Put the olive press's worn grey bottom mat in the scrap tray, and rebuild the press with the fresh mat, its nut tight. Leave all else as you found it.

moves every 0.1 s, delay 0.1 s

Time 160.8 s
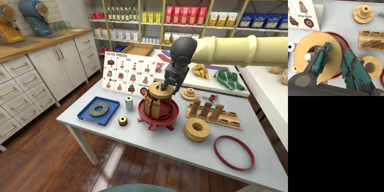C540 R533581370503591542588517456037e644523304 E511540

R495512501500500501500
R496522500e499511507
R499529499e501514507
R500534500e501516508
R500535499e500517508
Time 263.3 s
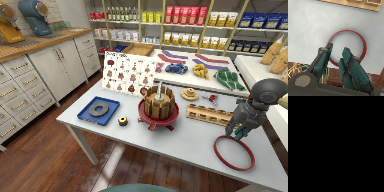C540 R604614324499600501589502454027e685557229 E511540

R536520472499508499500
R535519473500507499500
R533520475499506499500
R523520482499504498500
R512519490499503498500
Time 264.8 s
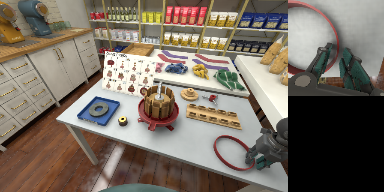C540 R625637307501600500581499441029e684579202 E511540

hold
R499499500501500501470
hold
R500500500500500500500
hold
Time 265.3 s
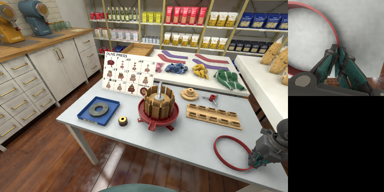C540 R625637307500600500581500441006e684580202 E511540

hold
hold
R500487500
R500472500
R499459501
R497451502500500500500
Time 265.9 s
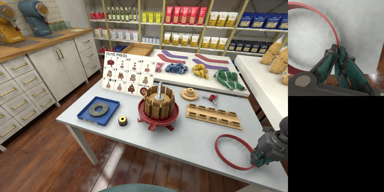C540 R625629307500600500581500442006e684579202 E511540

R489451507
R480454513
R471461519499500500500
R465467522e500458547
R462470524500500500500
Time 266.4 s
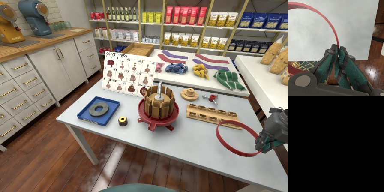C540 R615605313501600499581498442006e685561220 E511540

R462470524
R462469524
R462469524500500500500
R463469524
R462469524e482464541
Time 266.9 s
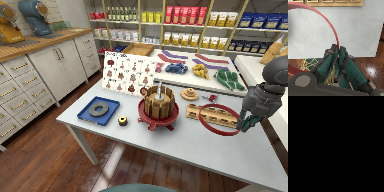C540 R595589326503600498581496442006e678537246 E511540

R462469523e479467540
R462470524e477466537
R463470524e475468535
R463470523500500500500e473469535
R463470523e472471533
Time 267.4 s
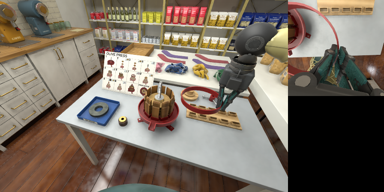C540 R574573339503600498581496442006e665518268 E511540

R462470524e470472531
R462470524e469473529
R462470523501500500500e468475528
R463470523e467477527
R463472523e466480526
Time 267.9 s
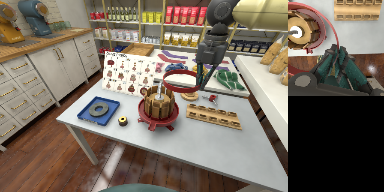C540 R553556352504600497581495442006e647503285 E511540

R462484524500500500500
R465502522
R477525514
R491543505e499514516
R500550500e507521513
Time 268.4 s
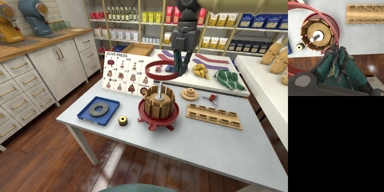C540 R536558362506600496581493442006e634500298 E511540

R501548499500500501500e507518510
R500538499500500500500e504514508
R500525499
R500512499
R500504499
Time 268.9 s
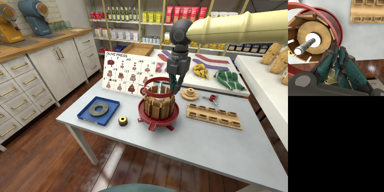C540 R536579362506600496581493442006e635506302 E511540

hold
hold
R500504500499500500500
R500509500498500498500
R500512501
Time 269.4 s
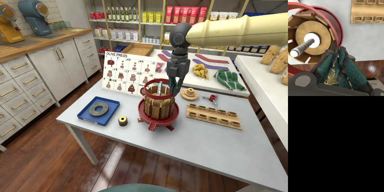C540 R536581362506600495581492442006e634507304 E511540

R499512500500500500500
R499512499
R500511500
R499507500e502506503
hold
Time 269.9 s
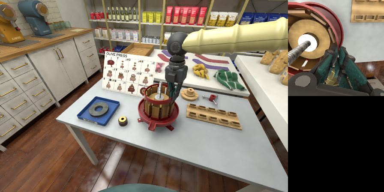C540 R536588363508599494581490442006e634509306 E511540

hold
hold
R500499500500500500517
hold
hold
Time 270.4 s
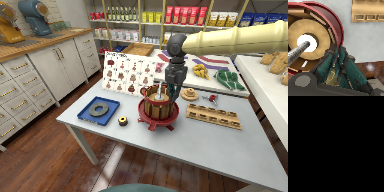C540 R536588362508599493581489442013e634509306 E511540

hold
hold
hold
hold
R499488500
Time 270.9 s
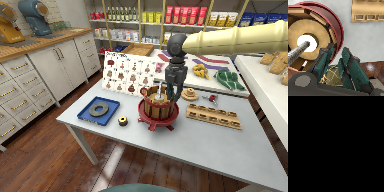C540 R536588363508599494581490442023e634510306 E511540

R500474500500499500506
R501462502500498501500e501490490
R505460507501497501507e503492490
R515481519501496501500e506502496
R523507531501496501504e509514503
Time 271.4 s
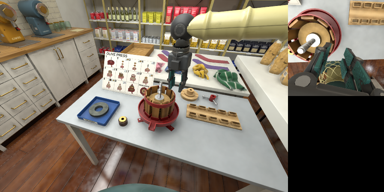C540 R540572367506600495583492445035e635506302 E511540

R527523536500496501500e510521507
R527527535500496501504e509522508
R527527534501497501500e508521508
R527528535502497501504e507521508
R527528536502497501500e506521508
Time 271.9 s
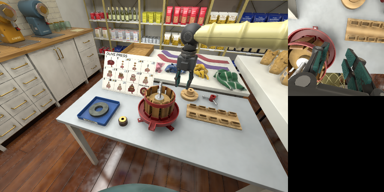C540 R554586386504600496587495451048e640518306 E511540

R527528535501497501504e505522509
R527527534501496501500
R527527534502496501504
R527527534502497501500
R527528534502497501504e500522511
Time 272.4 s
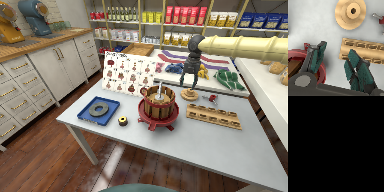C540 R569600405502600497590497457056e641528311 E511540

R526528535502497501500e499523512
R527528535502497500504e497522513
R526527534502496500500e495520513
R524526532502497501500e494520513
R517525523501498501500e496517509
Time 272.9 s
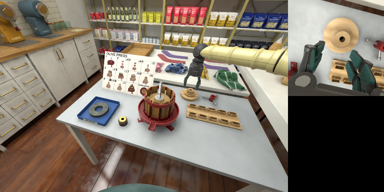C540 R584615424499600499593500462064e639540318 E511540

R509522512501499500500e498513506
R503513504
hold
hold
hold
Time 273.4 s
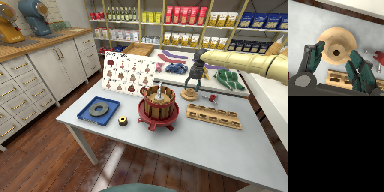C540 R586621428499600500593501463064e638544320 E511540

hold
R500508500
R501516500
R501519500
R500517500
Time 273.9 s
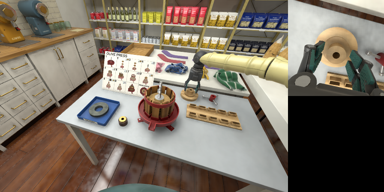C540 R587627428499600500593501463064e638546321 E511540

R499510500
hold
hold
R500499500500500500460
R500500500500500500460
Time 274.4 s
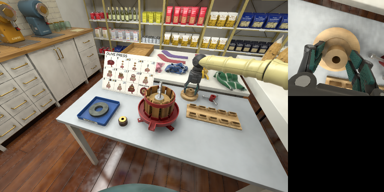C540 R587629428499600500593501463063e638547321 E511540

R499500500500500500460
R499500499500500500460
R499500500500500500490
R500500500500500500490
R500500500500500500490
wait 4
R499487500e501497498
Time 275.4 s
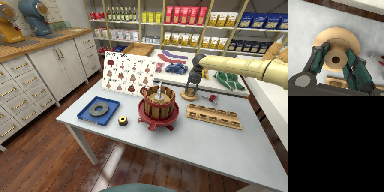C540 R587629428499600500593501463044e638547321 E511540

R499473500e501491497
R500458500e500483495
R499450500e498479495
R498446499e497477494
R495447496e496477495
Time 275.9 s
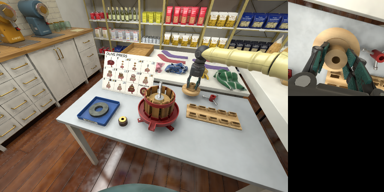C540 R586610428499600500593501463044e638538318 E511540

R488450490e497477493
R480455484e497477493
R472463478e498479492
R466469474e498480492
R464474472e497482493
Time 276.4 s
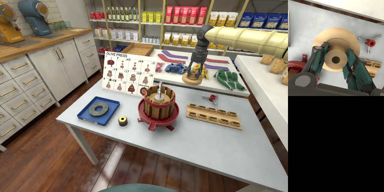C540 R576586419500600501593501463044e637526314 E511540

R463475471e497482493
R463475470e495482494
R463475471e494482495
R463476471e493483496
R463475471e491482496
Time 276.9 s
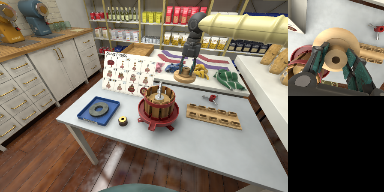C540 R556573403500600501593500463044e634516310 E511540

R463475470e490482496
R463475470500500500500e489482497
R463476471e487482497
R463476472e486482498
R463475471e485481498
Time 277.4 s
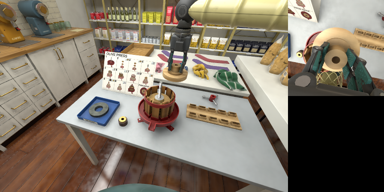C540 R536560386500600501593500463044e628505308 E511540

R464478471e484482498
R470492476
R478506483
R488517491
R496520497
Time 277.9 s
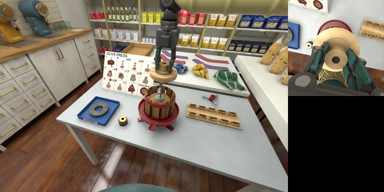C540 R521556374500600501593500463044e622500308 E511540

R500512499
hold
R499499500
hold
hold
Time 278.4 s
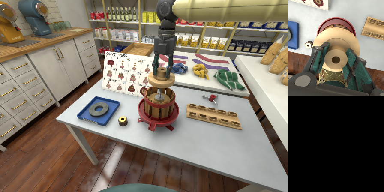C540 R520560374500600500593501463044e622501309 E511540

hold
R500500499
R501503499
R501505499
R500505500e502505503
